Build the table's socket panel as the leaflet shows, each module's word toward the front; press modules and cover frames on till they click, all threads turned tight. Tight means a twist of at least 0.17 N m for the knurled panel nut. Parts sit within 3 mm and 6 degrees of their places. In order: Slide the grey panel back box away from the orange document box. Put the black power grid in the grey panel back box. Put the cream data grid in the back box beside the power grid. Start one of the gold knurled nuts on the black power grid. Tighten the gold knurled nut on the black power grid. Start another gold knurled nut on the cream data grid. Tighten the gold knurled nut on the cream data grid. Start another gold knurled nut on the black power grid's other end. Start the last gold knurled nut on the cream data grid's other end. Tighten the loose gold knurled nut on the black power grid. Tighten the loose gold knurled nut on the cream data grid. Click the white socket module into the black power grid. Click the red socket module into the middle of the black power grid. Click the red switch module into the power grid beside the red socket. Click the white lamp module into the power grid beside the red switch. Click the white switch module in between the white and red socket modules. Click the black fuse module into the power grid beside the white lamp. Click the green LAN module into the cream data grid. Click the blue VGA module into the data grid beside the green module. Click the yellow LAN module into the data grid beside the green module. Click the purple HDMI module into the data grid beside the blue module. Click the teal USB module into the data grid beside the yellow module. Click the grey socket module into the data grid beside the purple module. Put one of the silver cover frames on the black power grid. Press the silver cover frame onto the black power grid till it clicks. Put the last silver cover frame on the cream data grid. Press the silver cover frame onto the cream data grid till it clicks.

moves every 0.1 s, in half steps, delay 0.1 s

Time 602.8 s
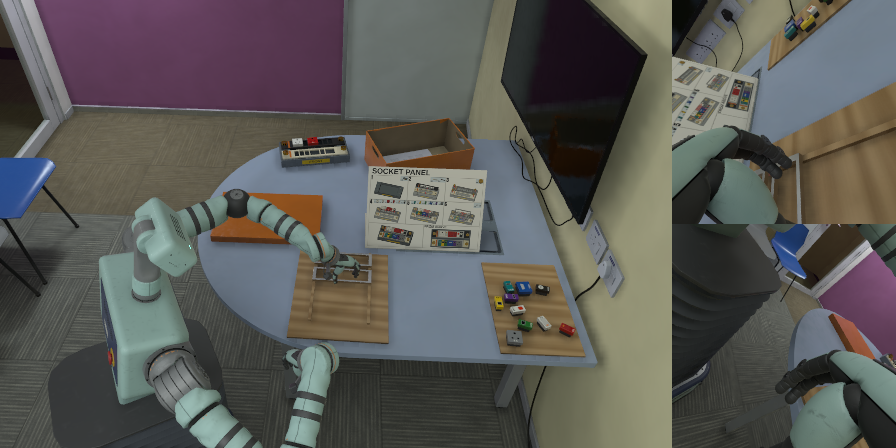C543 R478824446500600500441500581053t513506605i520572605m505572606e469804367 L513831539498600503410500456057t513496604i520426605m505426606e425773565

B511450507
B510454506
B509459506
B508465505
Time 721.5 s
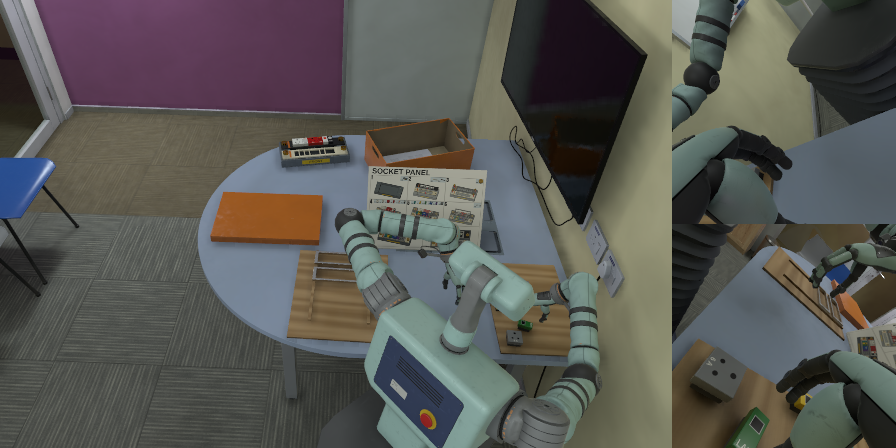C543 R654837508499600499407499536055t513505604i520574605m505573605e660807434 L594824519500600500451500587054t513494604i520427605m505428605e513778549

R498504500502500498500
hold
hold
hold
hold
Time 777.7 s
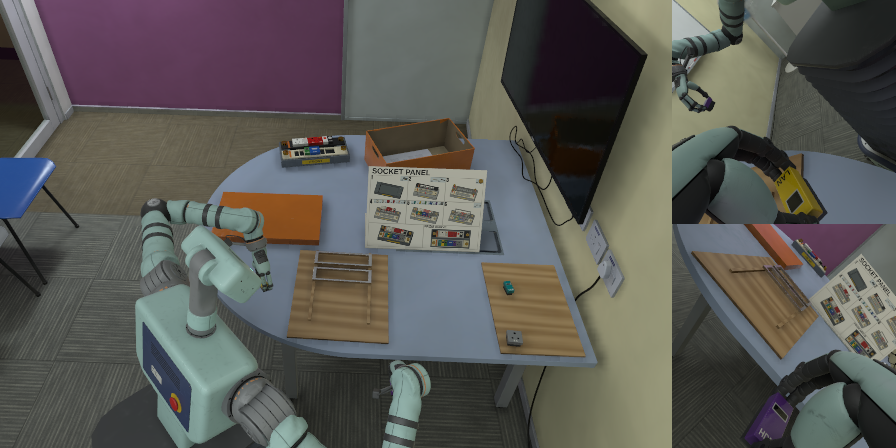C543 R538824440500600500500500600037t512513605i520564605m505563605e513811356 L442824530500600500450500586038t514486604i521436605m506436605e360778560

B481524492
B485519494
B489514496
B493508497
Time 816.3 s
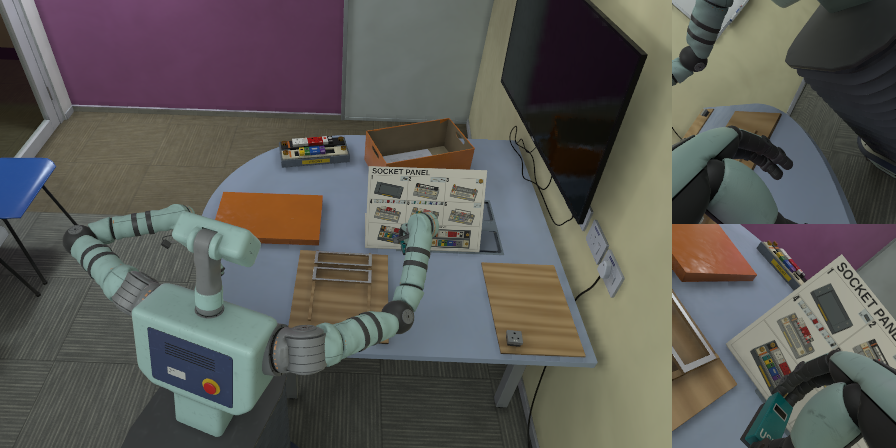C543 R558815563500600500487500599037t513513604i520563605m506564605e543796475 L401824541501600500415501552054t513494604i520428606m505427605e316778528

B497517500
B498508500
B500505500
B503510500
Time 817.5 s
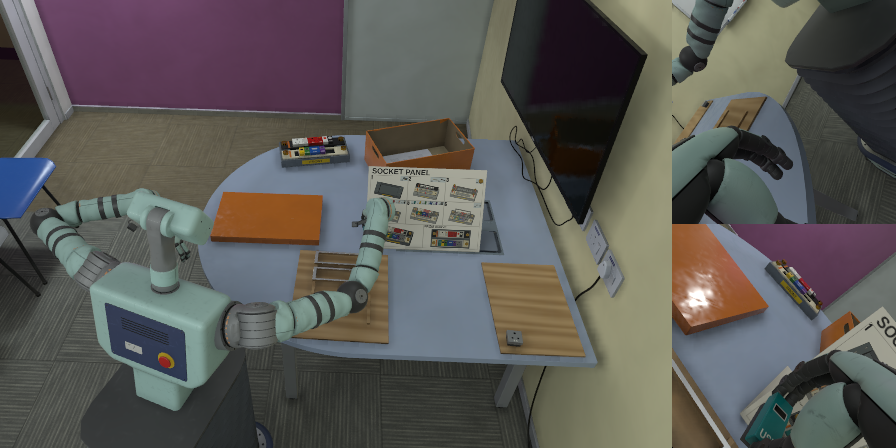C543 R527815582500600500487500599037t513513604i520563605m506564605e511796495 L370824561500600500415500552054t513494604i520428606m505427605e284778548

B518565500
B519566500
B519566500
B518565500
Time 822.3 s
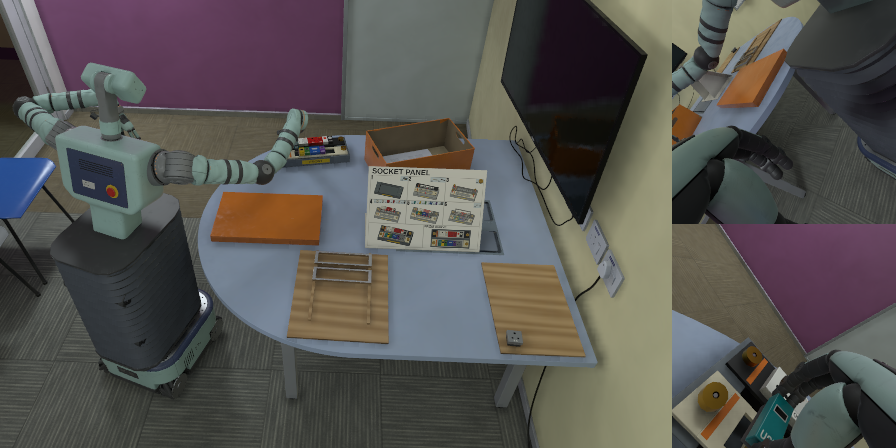C543 R461832731505600501485500599037t512513604i520563605m504563605e435804644 L291824719500600500414500552054t513494604i520428606m505427605e205778706

R498496496
hold
R498498498
R498510500500498500500
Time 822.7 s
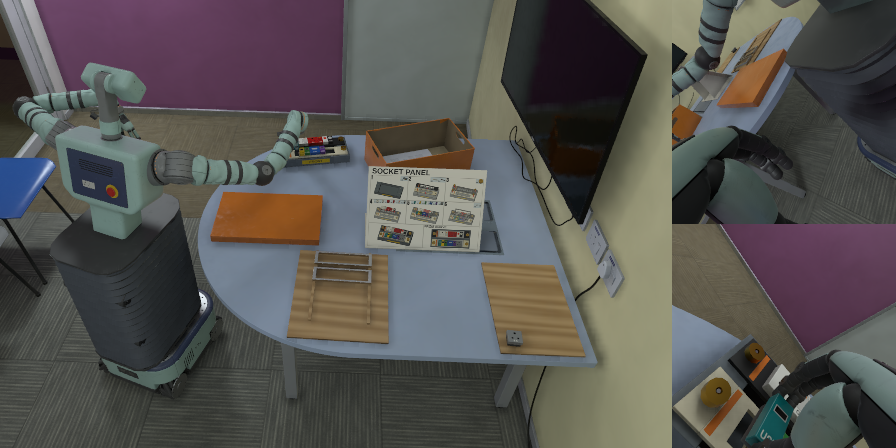C543 R461833731506600501485500599037t512513604i520563605m504563605e435805643 L290824719500600500414500552054t513494604i520428606m505427605e205778706

R496522500502498498500
R496526498
R498522498
R498512498
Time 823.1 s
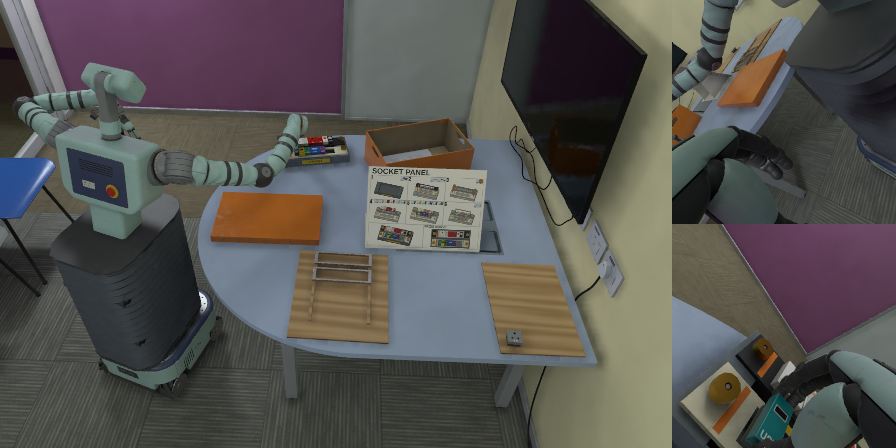C543 R461837731506600502484499599037t512513604i520563605m504563605e434807643 L291824719500600500414500552054t513494604i520428606m505427605e205778706

hold
hold
hold
R502510498497500508500t504543482i498478494m500478491
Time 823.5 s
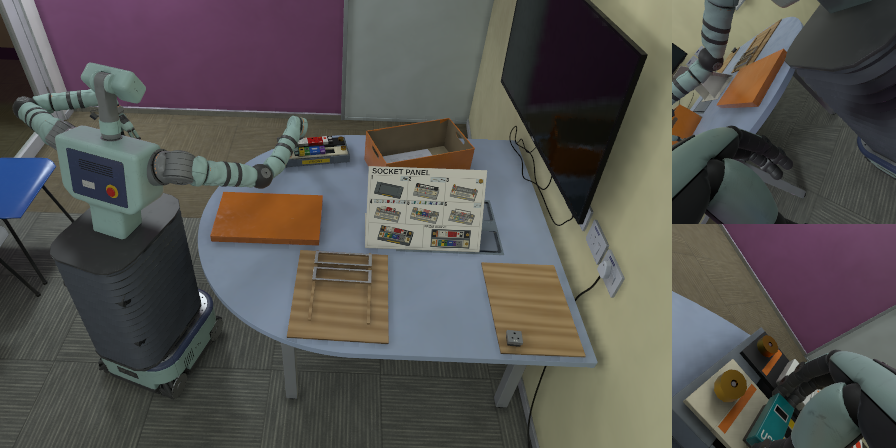C543 R461839731506600502484499599037t512513604i520563605m504563605e434808643 L290824719500600500414500552054t513494604i520428606m505427605e205778706

R504518498497500512500t505544481i498477494
R502524498499500510500m500477491
R500526496i498477493
R500524496
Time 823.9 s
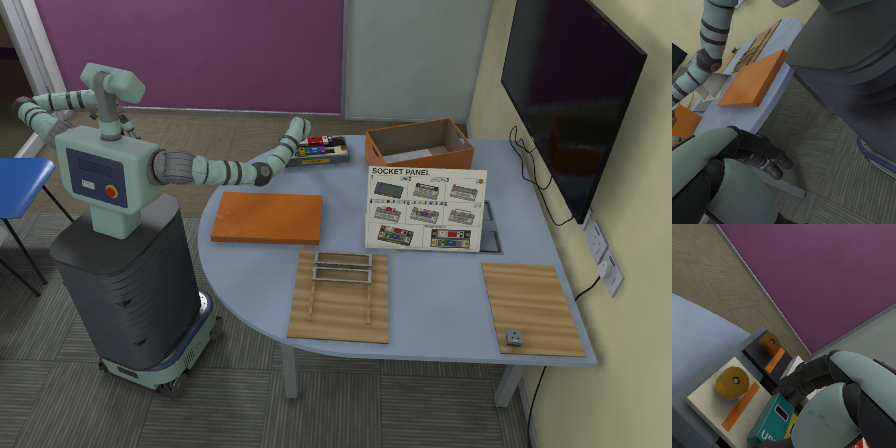C543 R461841731500600501484499599037t511513604i520563605m505563605e433807645 L290824719500600500414500552054t513494604i520428606m505427605e205778706

R500514496498498500500t506544480
R500502496
R500492496
R500490496
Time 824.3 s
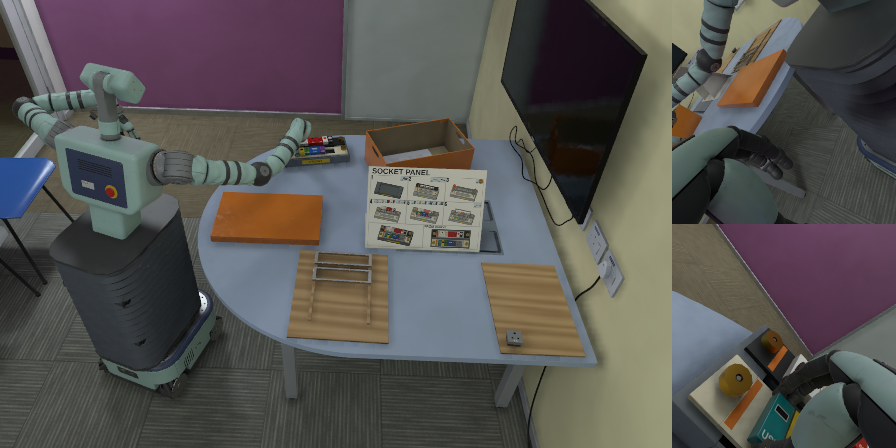C543 R461842731500600501483499599037t512513604i519563605m505563605e433807645 L290824719500600500414500552054t513494604i520428606m505427605e205779706

hold
hold
hold
R498494498t503535488i498482495m499482494
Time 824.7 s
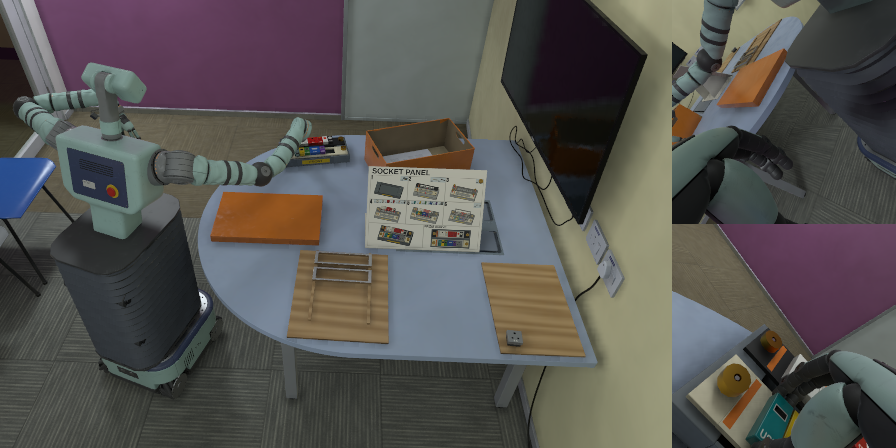C543 R462842731500600500483500599037t512514604i520563605m506563605e433807645 L291824719500600500414500552054t513494604i520428606m505427605e205778706

Rt501513498i500494499m500494498
R498496498t500499500i500501500m500501500
R498492498t500499500i500501500
R498474496t500499500i500501500m500501500
R498456496t500498500i500502500m500502500
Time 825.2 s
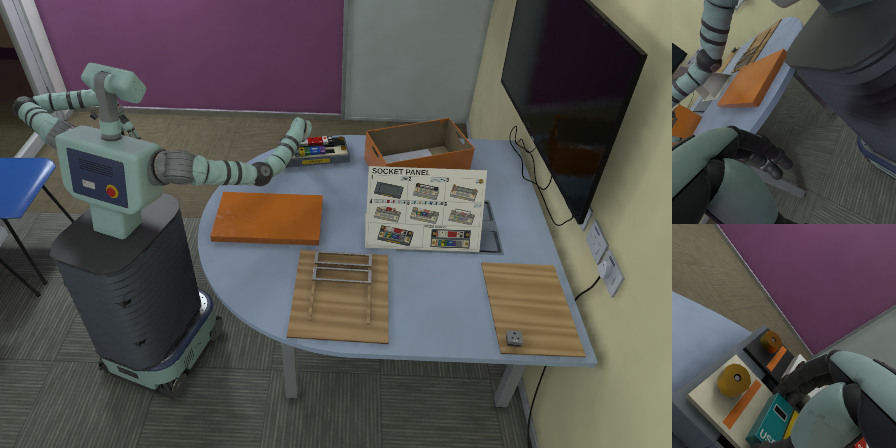C543 R461841731500600501483500599042t512511604i520566605m505566605e433807645 L291824719500600500414500552054t513494604i520428606m505427605e205778705

R498450498t500494499i500506500m500506500
R498454498t500491500i500511500m500511500
R498470498t500494500i500507500m500507500
Rt501498500i500502500m500502500
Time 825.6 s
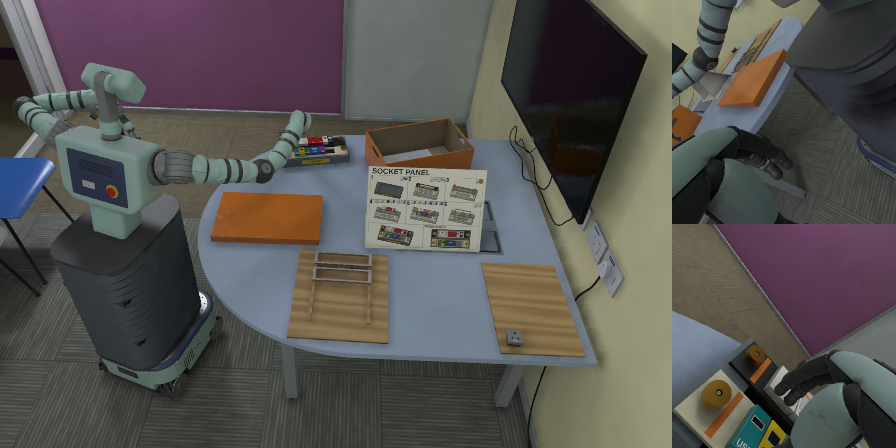C543 R461832731500600501483499599052t512506604i520572606m505571605e435803645 L290824719500600500414500552054t513494604i520428606m505427605e205778706

hold
hold
Rt500501500
B495498499
B487494498
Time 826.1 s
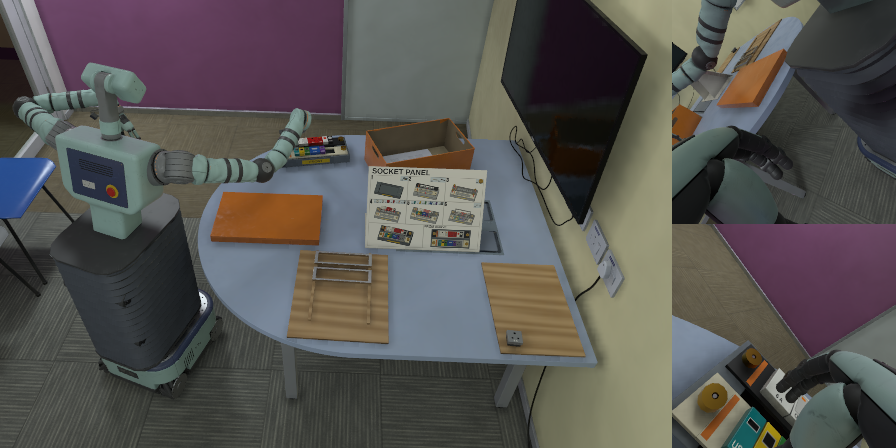C543 R461831731500600501483499599057t513504604i520574606m505574605e435803645 L291824719500600500414500552054t513494604i520428606m505427605e205778706

B478489497
B469485495
B461481494
B455478493
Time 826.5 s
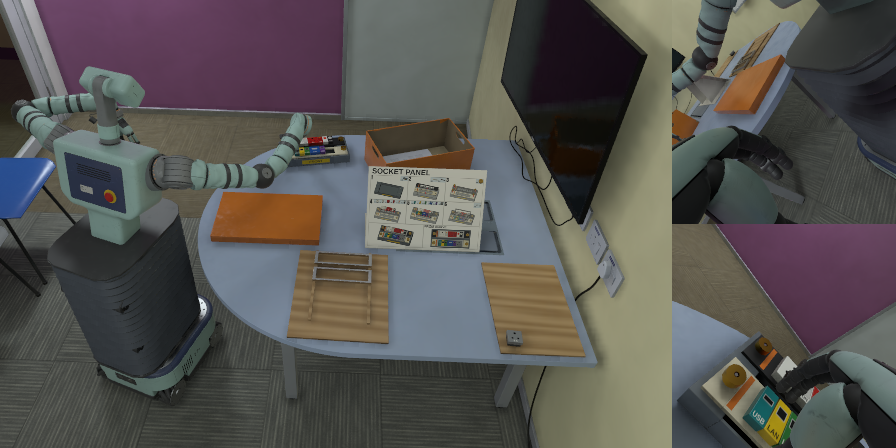C543 R463831720500600500484500599056t513505604i520574606m505574605e436803633 L292824710500600500415501553054t513494604i520428606m505427605e206778696

B449475492
B444473491
B441472491
B439471490
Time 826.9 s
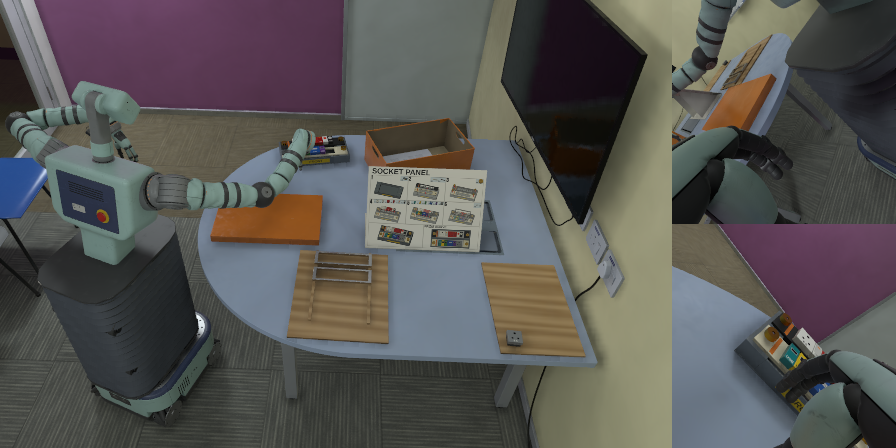C543 R468831692500600500486500599056t513505604i520574606m505574605e439803606 L297824686500600500416500555054t513494604i520428606m505427605e210778674

B439471490
B441472491
B444473491
B449475492
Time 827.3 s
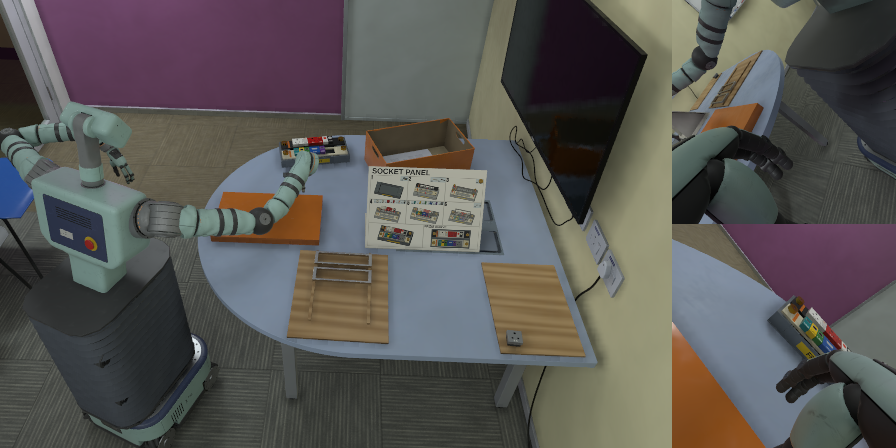C543 R472831657500600501489499599056t513505604i520574606m505574605e440803573 L301824656500600500418500557054t513494604i520428606m505427605e214778648

B455478493
B461482494
B469485495
B478489496
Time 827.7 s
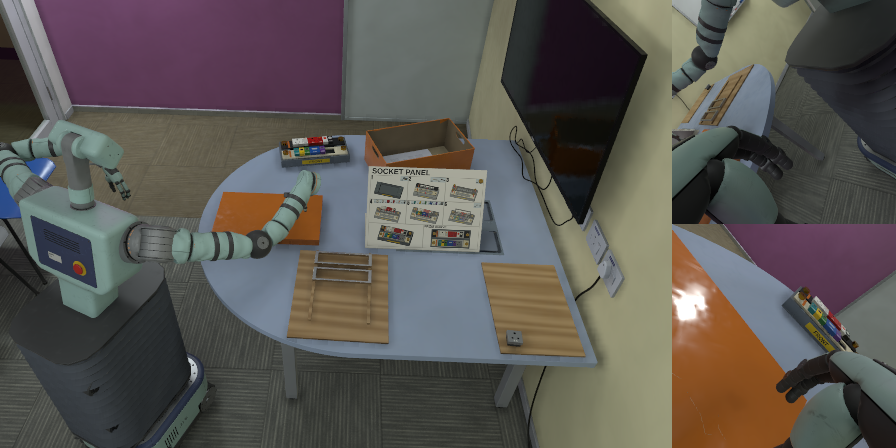C543 R475831631500600501492499600056t513505604i520574606m505574605e441803548 L304824634500600500419500559054t513494604i520428606m505427605e217779628

B487494498
B495497499
B498493499
B496484498
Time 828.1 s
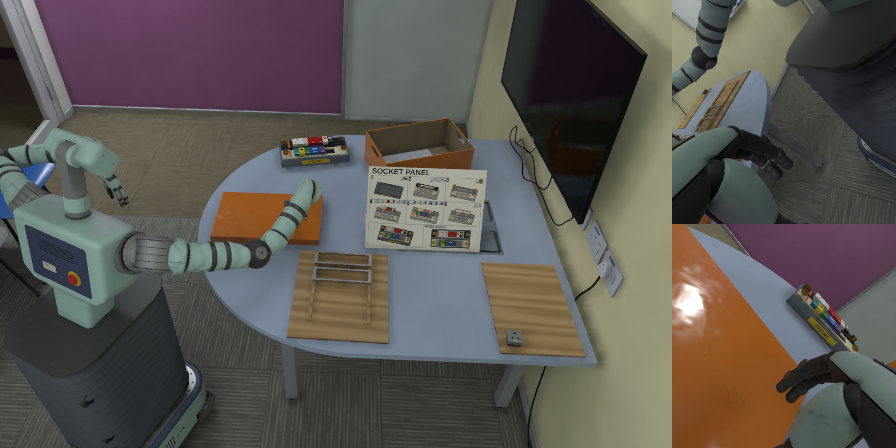C543 R476831623500600501492499600056t513505604i520574606m505574605e442803539 L305824627500600500420500560054t513494604i520428606m505427605e219779621

B493475498
B490466496
B488457495
B486450494
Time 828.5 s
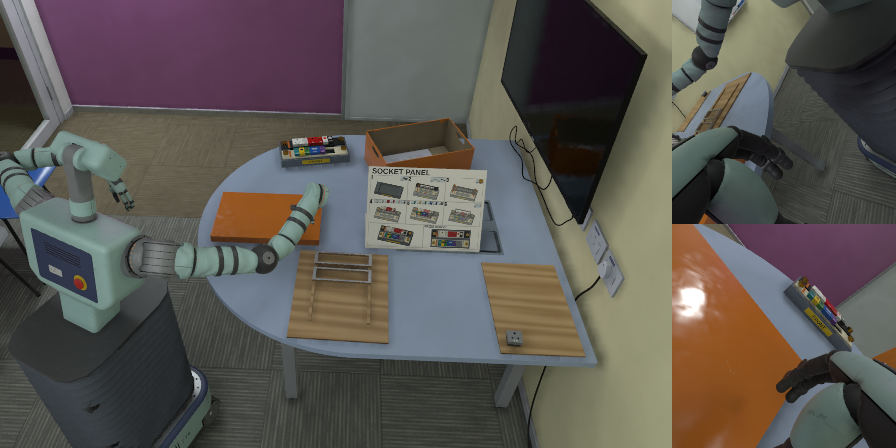C543 R484831614501600500493500600056t513505604i520574606m505574605e450803531 L313824620501600500420501560054t513494604i520428606m505427605e227778615

B484444494
B483440493
B483437493
B482436492
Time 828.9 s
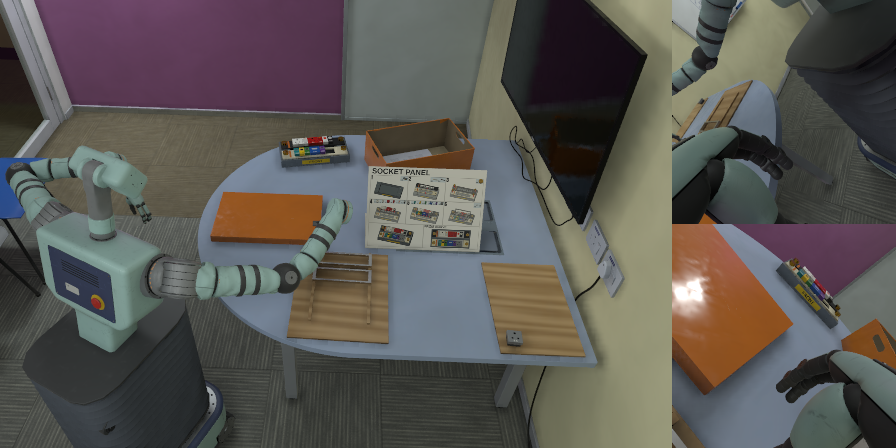C543 R505831594500600500495500600056t513505604i520574606m505574605e468803512 L333824603500600500421501562054t513494604i520428606m505427605e247778599

B481436492
B482437493
B484441493
B485446494
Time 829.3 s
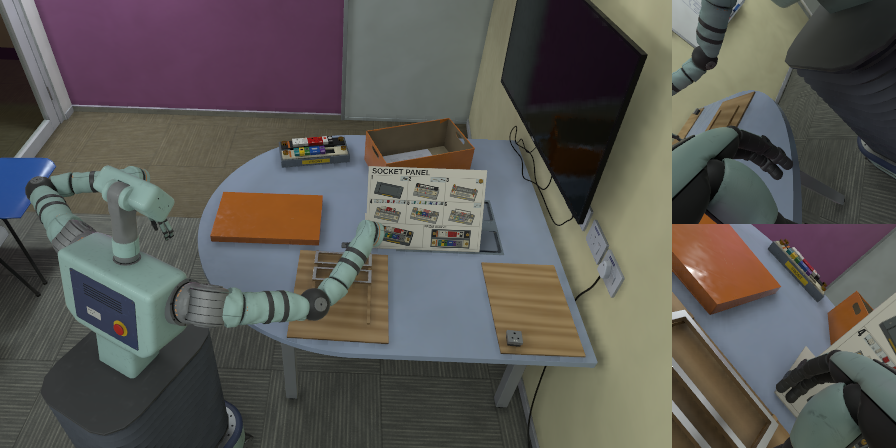C543 R528831569500600501497499600056t513505604i520574606m505574605e490803488 L357824582500600500423500563054t513494604i520428606m505427605e270778581

B486452495
B488460495
B491468496
B494477497
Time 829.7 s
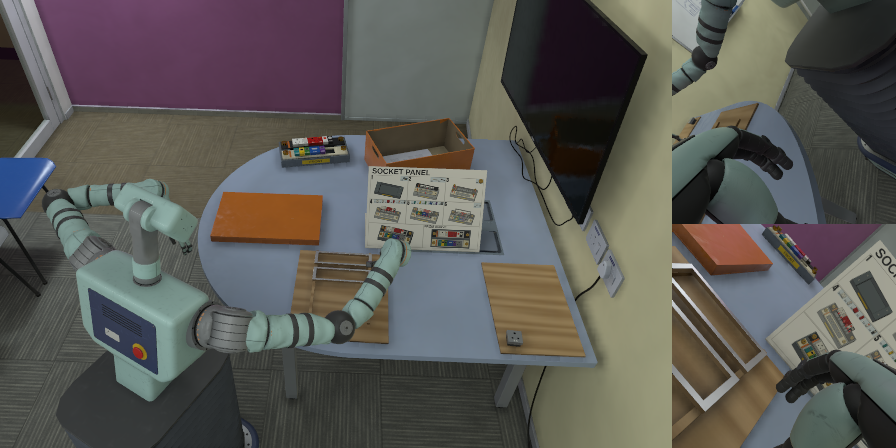C543 R546831551500600501499499600056t513505604i520574606m505574605e505803470 L375824566500600500424500565054t513494604i520428606m505427605e288778567

B496487498
B499494499
B502492499
B505483498
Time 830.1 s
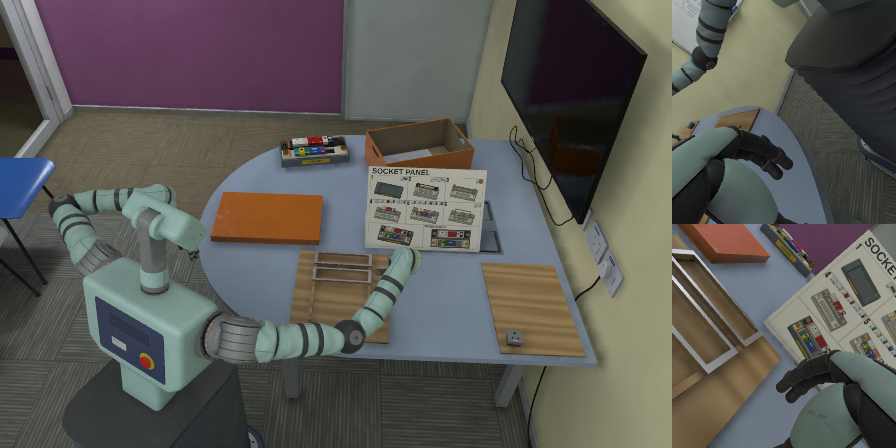C543 R551831545500600501500499600056t513505604i520574606m505574605e510803464 L381824561500600500424500565054t513494604i520428606m505427605e293778562

B507472496
B509463494
B511454493
B513447492
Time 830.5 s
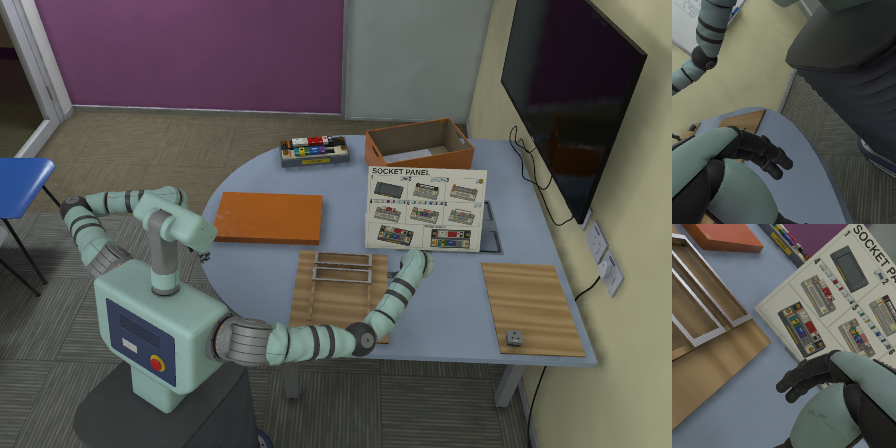C543 R563831539500600500501500600056t513505604i520574606m505574605e522803459 L393824558501600500425501566054t513494604i520428606m505427605e306779560

B514442491
B514438490
B515436490
B515436490
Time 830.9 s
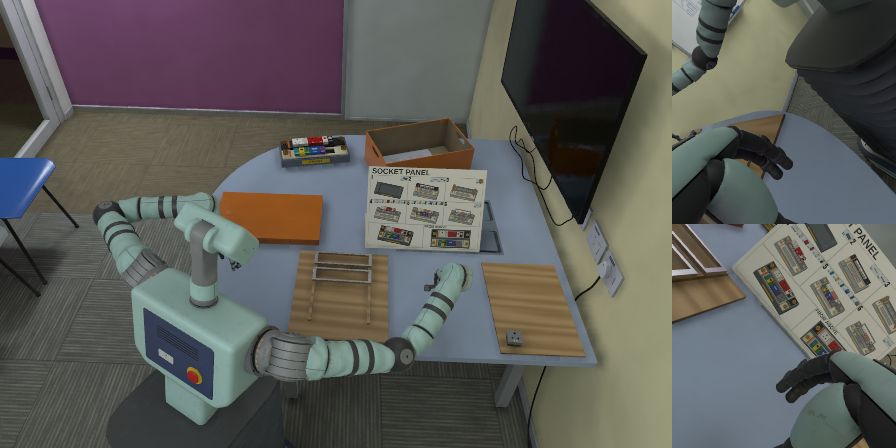C543 R590831527500600500504500600056t513505604i520574606m505574605e547803448 L420824550500600500427501568054t513494604i520428606m505427605e334778554

B515438490
B514441491
B513446492
B511453493
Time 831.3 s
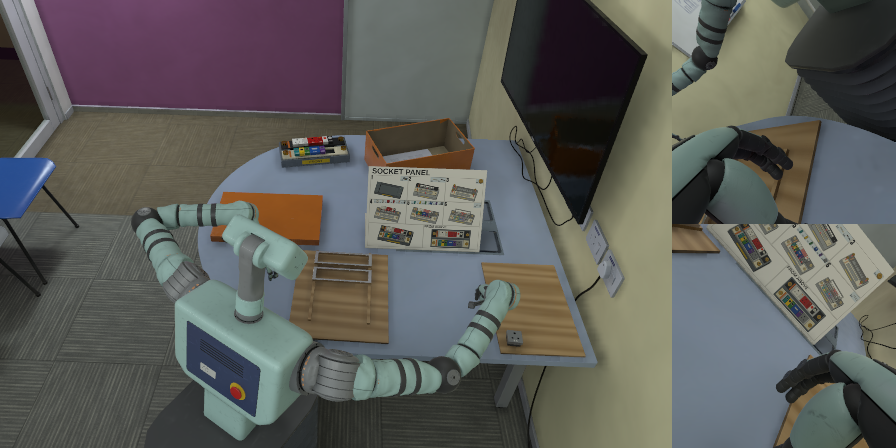C543 R619831512500600501507499600056t513505604i520574606m505574605e573803434 L450824540500600500429500570054t513494604i520428606m505427605e363778547

B509461494
B507471495
B505481497
B502491499
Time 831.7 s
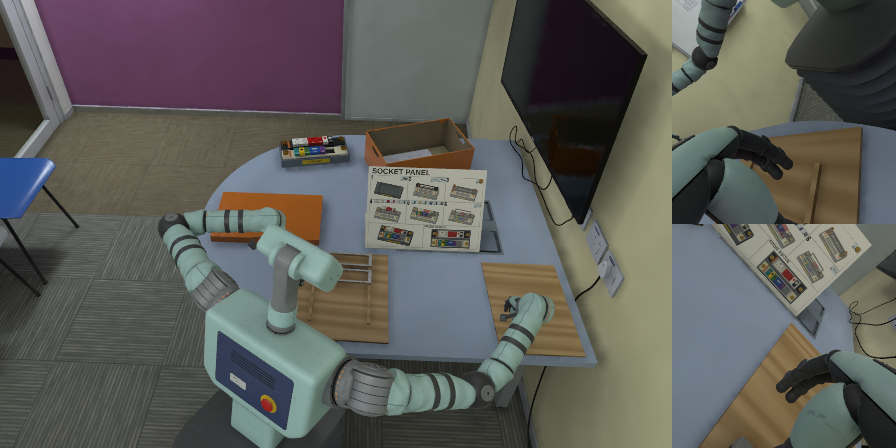C543 R639832501500600501509499600056t513505604i520574606m505574605e592803424 L471824532500600500430500572054t513494604i520428606m505427605e384778541

hold
hold
hold
hold
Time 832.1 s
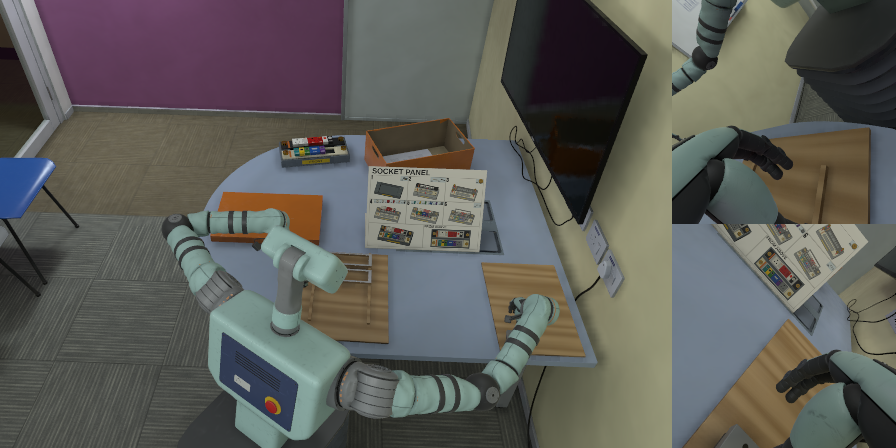C543 R639831500500600500509500600056t513505604i520574606m505574605e592803424 L471824532500600500430500572054t513494604i520428606m505427605e385778541

R507514491500502500500
R512528483500504500500
R514534479500504500500
R512530483500504500500
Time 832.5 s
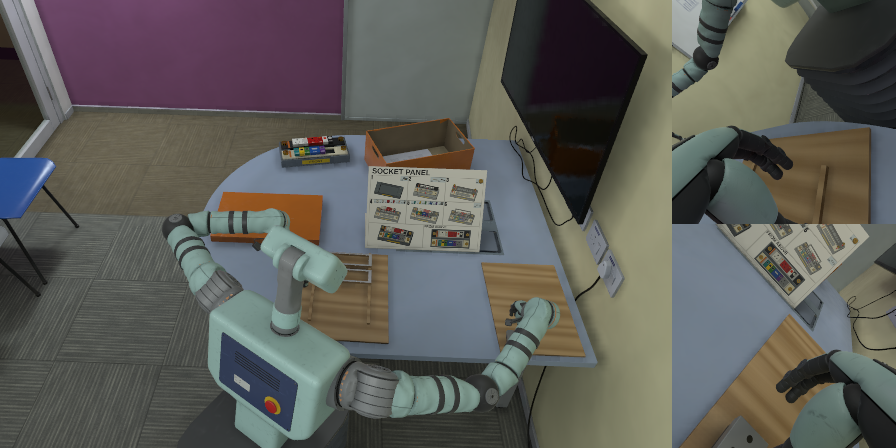C543 R641835499500600500510500599056t513505604i520574606m505574605e592804423 L471824532500600500430500572054t513494604i520428606m505427605e385778541

R507516489
hold
R498498498
hold
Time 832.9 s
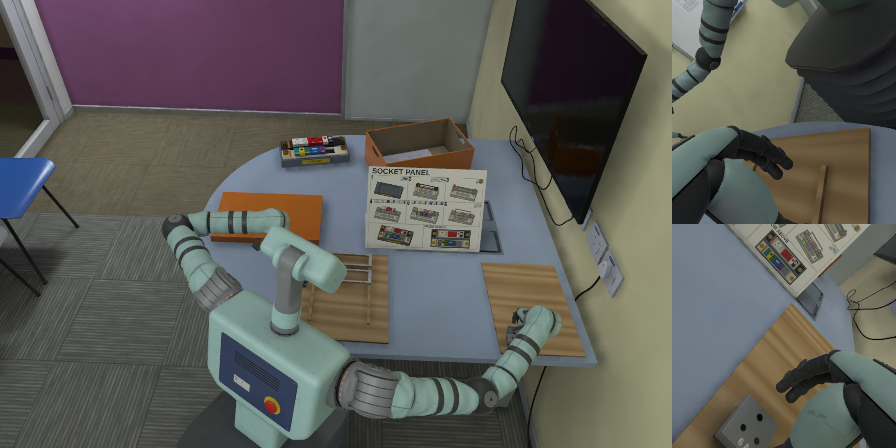C543 R643839497500600500512500599056t513505604i520574606m505574605e591805422 L471824532500600500430500572054t513494604i520428606m505427605e385778541

hold
R498508498
R496520498
R496524498
R498520500t500504501i500498500m500497500
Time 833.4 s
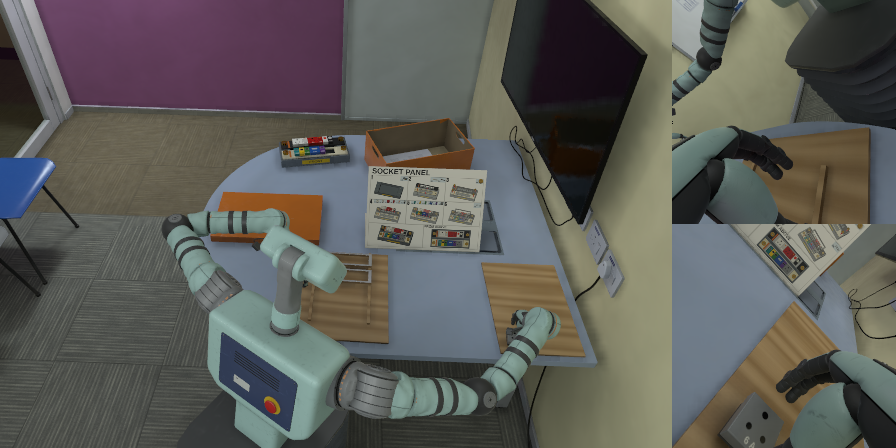C543 R643843497500600500512500599056t513505604i520574606m505574605e591807422 L471824532500600500430500572054t513494604i520428606m505427605e385778541

R498518500t500506501i500496500m500495500
R498516498t500506500i500496500m500495500
R498508498i500496500m500495500
Rt500503500i500495500m500495500
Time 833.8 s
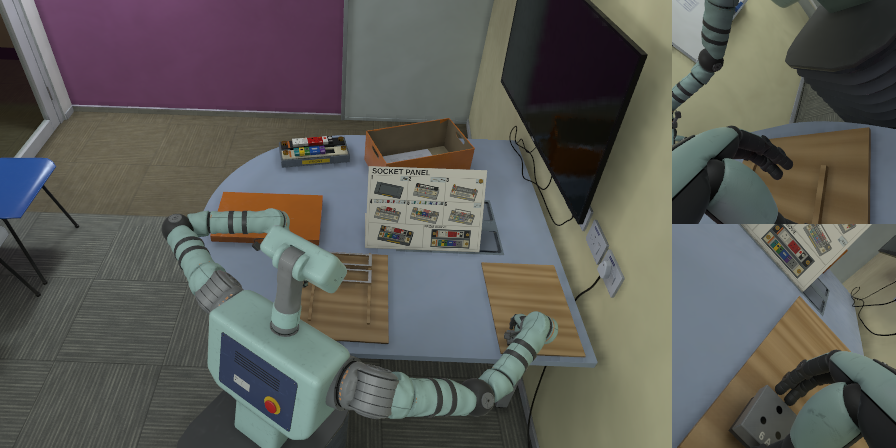C543 R643847497500600500512500599046t513511605i520570606m505569605e590808423 L471824532500600500430500572054t513494604i520428606m505427605e385778541

Rt500504500m500495500
Ri500495500m500497500
Rt500499500i500495500m500500499
Rt500507499i500497499m500496499
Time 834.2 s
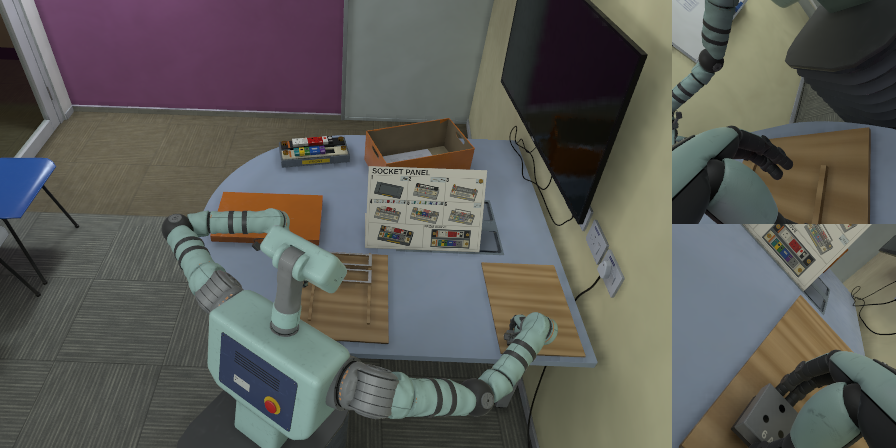C543 R643847497500600500512500599041t513512605i520566606m505566606e590808423 L471824532500600500430500572054t513494604i520428606m505427605e385778541

R498492498t501522495i499491498m500489497
R498474498t503535489i499485497m499483495
R498450498t504537487i498482496m499482494
R496426498t504537486i498481495m499480493
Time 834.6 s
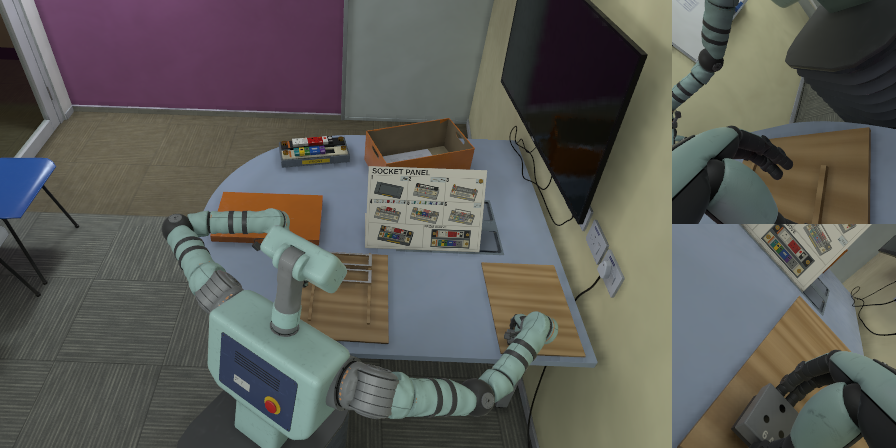C543 R643844497500600500512500599038t513514604i520565605m505565605e591807422 L471824532500600500430500572054t513494604i520428606m505427605e385778541

R496410498t503537487i498480495
R498402500
R500404500
R498422498
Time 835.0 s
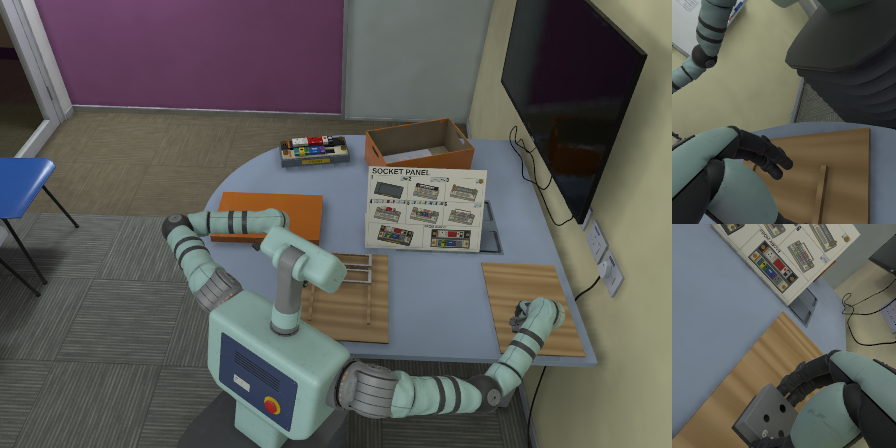C543 R643825497500600500512500599037t513514604i519564605m505564605e594798422 L471824532500600500430500572054t513494604i520428606m505427605e385778541

R498442498
R498468498
hold
hold
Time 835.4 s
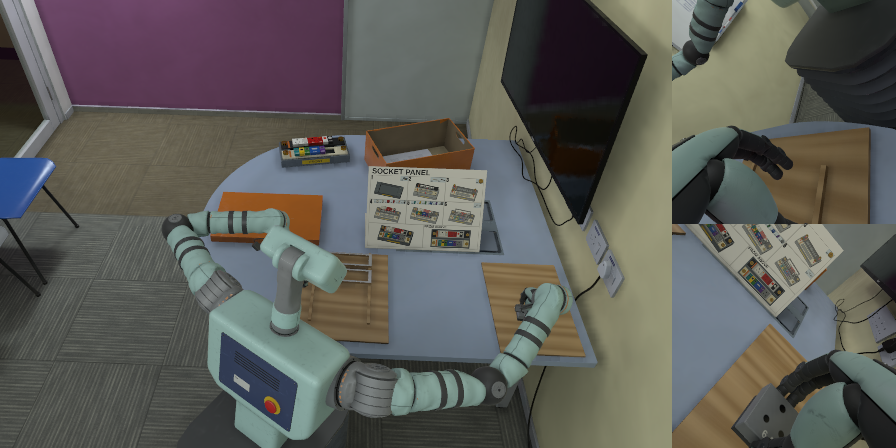C543 R643815497500600500512500599037t513514604i519564605m505564605e595795423 L471824532500600500430500572054t513494604i520428606m505427605e385778541

hold
B500501500
B499505499
B498511499
B497516498
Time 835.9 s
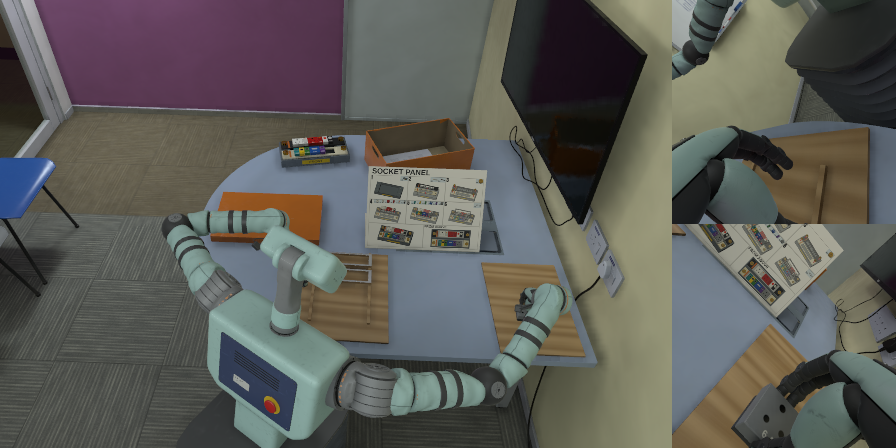C543 R642816497500600500512500599037t513514604i519564605m505564605e594795423 L471824533500600500430500572054t513494604i520428606m505427605e384778541

B495522498
B494528497
B493533496
B492538496
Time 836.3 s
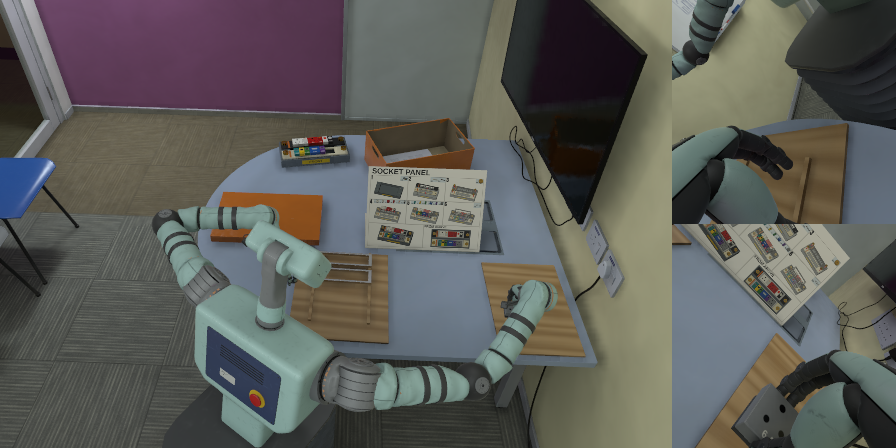C543 R632815500500600500513500599037t513514604i519564605m505564605e585795426 L461824537500600500431500572054t513494604i520428606m505427605e376778546

B491543496
B491547495
B490551495
B489555495
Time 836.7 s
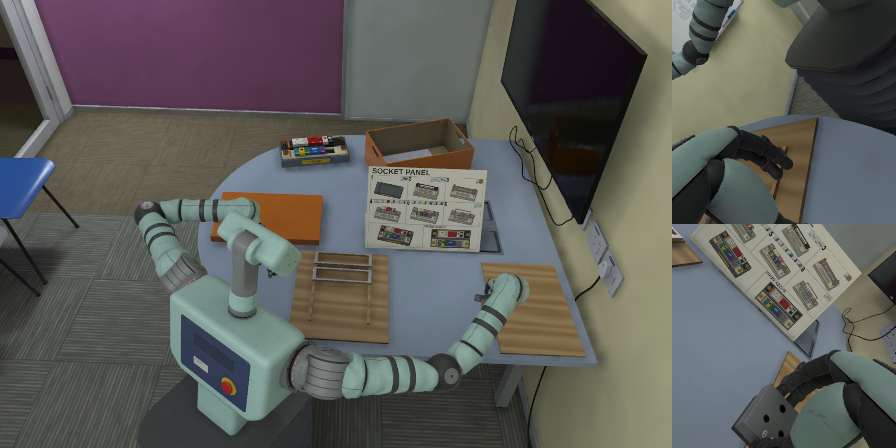C543 R615815506500600500514500599037t513514604i519564605m505564605e568795432 L445824545500600500432500573054t513494604i520428606m505427605e361778555

B488559494
B487562493
B487565493
B487567493
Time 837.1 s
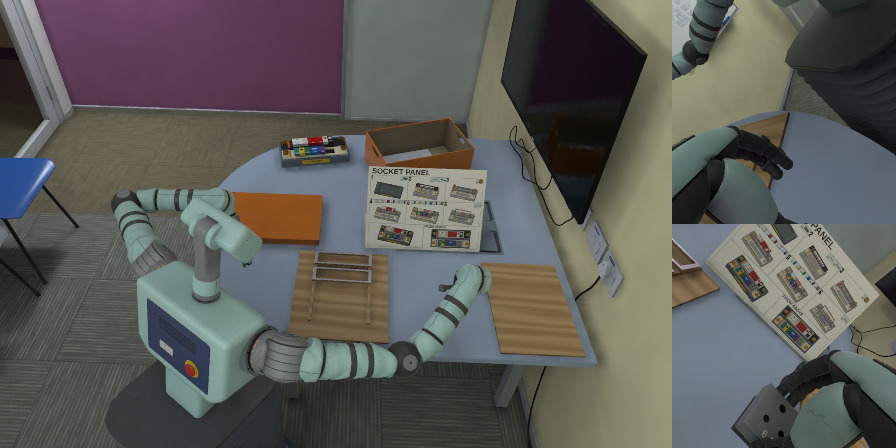C543 R589815515500600500516500599037t513514604i519564605m505564605e538795444 L419824558500600500434500575054t513494604i520428606m505427605e333778571

Rt502537486 B486569493
B486570493
B486571493
B486571493
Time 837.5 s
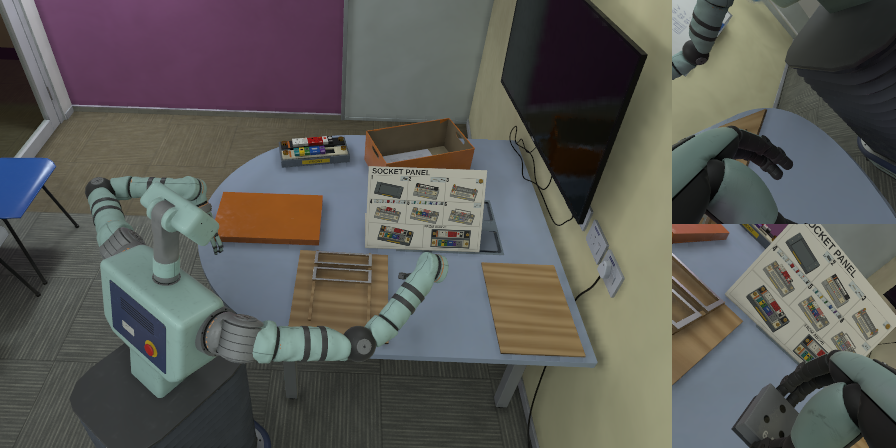C543 R566815525500600500518500598037t512514604i519564605m505564605e517795453 L397824571500600500435500576054t513494604i520428606m505427605e314778583

B486571492
B486571492
B486570493
B486569493
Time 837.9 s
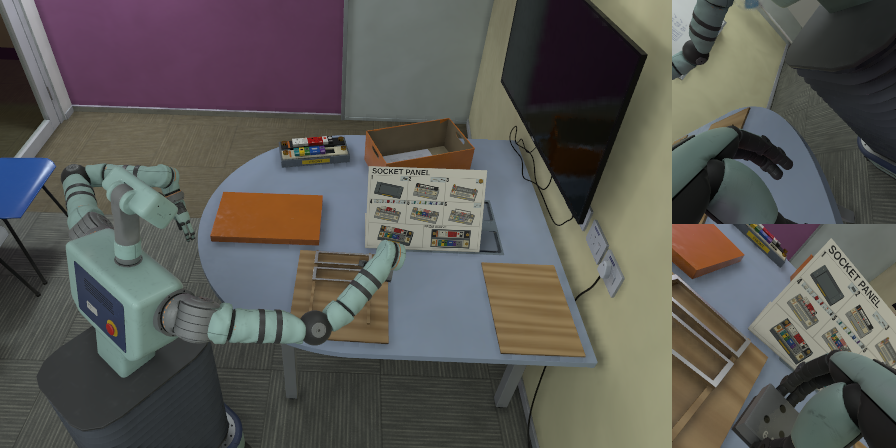C543 R539815536500600500520500598037t512514604i519564605m505564605e489795465 L371824586500600500437500578054t513494604i520428606m505427605e289778600

B486567493
B487565493
B488562494
B488558494
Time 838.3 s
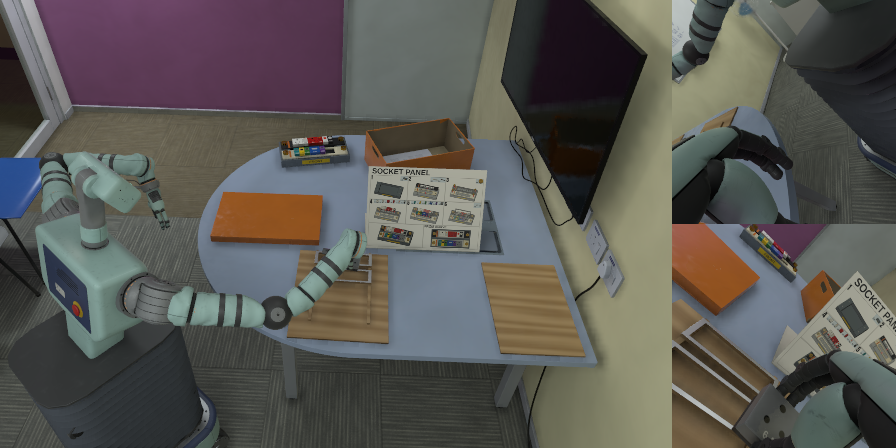C543 R514815546500600500523500597037t512514604i519564605m505564605e462795477 L347824600500600500439500579054t513494604i520428606m505427605e265778616

B488555494
B490552495
B491547495
B491542495
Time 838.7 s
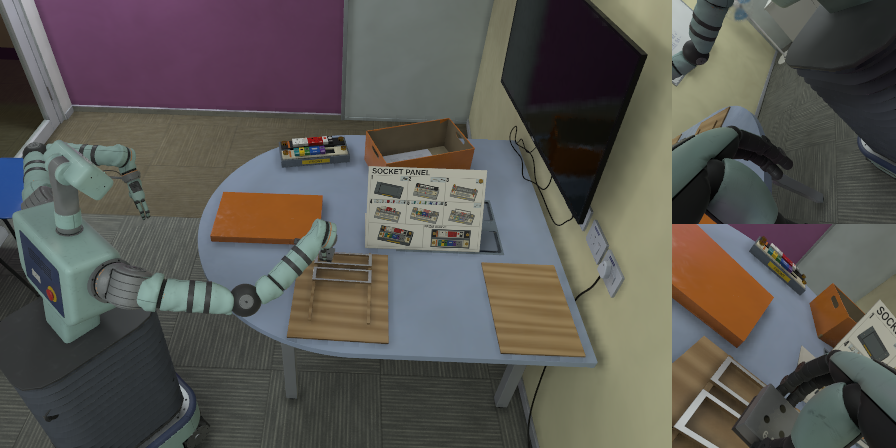C543 R492815557500600500524500597037t512514604i519564605m505564605e436795490 L326824614500600500440501580054t513494604i520428606m505427605e242778633

B492538496
B493533497
B494528497
B496522498
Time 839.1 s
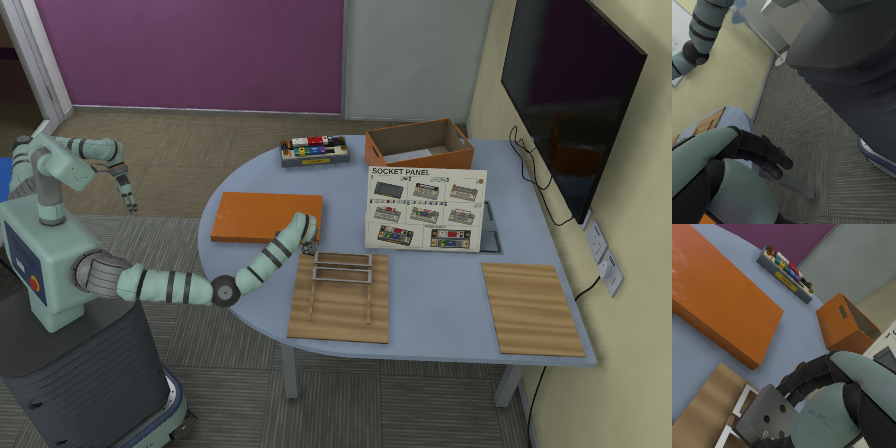C543 R481815562500600500525500597037t512514604i519564605m505564605e425795495 L315824621500600500441501581054t513494604i520428606m505427605e233778640

B497516498
B498511499
B499506500
B501502500
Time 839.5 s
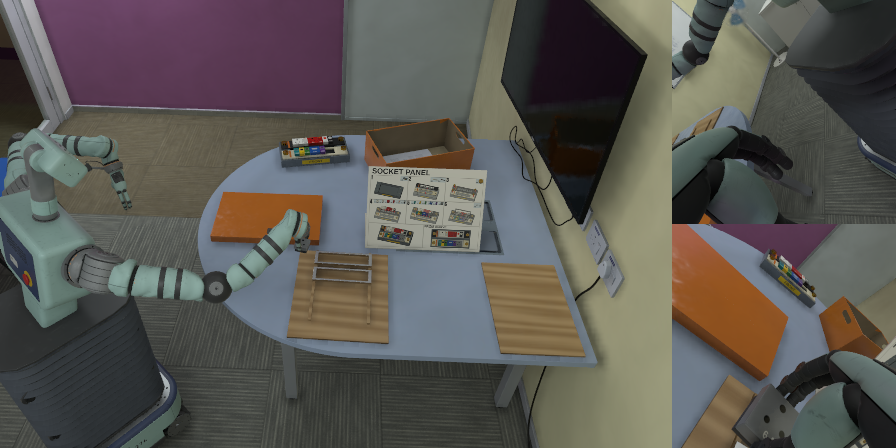C543 R475815565500600500526500597037t512514604i519564605m505564605e418795498 L310824624500600500441500581054t513494604i520428606m505427605e227778645

B505503499
B510507498
B515511498
B519515498
